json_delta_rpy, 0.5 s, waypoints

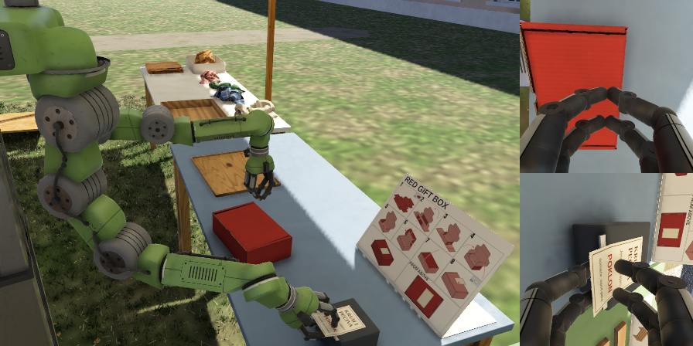R 521 -471 88, 70 -11 -71, 70 -11 70, 16, tips 18 -16 146, 18 17 146, -18 15 147, -18 -15 146. L 624 26 169, 4 0 -100, 100 2 4, 0, tips 19 7 146, 18 -6 146, -18 -8 146, -18 5 146. Base. Camera -2 -1006 848, 46 77 -45, 86 -50 3

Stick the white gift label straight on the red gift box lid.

{"right": {"position": {"x": -3.6, "y": 0.7, "z": 1.2}, "rotation": {"roll": 0.0, "pitch": 0.0, "yaw": -0.1}, "grip": 0.02, "thumb": {"thumb_x": 0.0, "thumb_y": 7.7, "thumb_z": 0.0}, "index": {"index_x": 0.0, "index_y": -7.4, "index_z": 0.0}, "middle": {"middle_x": 0.0, "middle_y": -8.9, "middle_z": -0.6}, "ring": {"ring_x": 0.0, "ring_y": 9.2, "ring_z": 0.1}}, "left": {"position": {"x": 0.3, "y": -0.2, "z": -0.1}, "thumb": {"thumb_x": 0.0, "thumb_y": -2.2, "thumb_z": -1.6}, "index": {"index_x": 0.0, "index_y": 3.5, "index_z": -1.6}, "middle": {"middle_x": 0.0, "middle_y": 3.1, "middle_z": -1.9}, "ring": {"ring_x": 0.0, "ring_y": -3.2, "ring_z": -1.4}}, "base": {"forward": 0.0, "left": -0.1, "turn_left": 0.0}}
